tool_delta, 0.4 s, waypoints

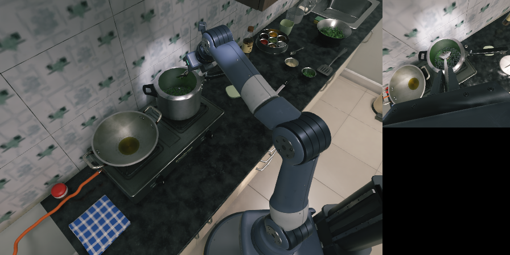R 8 615 699, -28 83 48, 86 0 51, 13. Camera 1873, 0 82 58, 100 0 0

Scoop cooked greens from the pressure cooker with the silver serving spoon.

R497500503500500500492
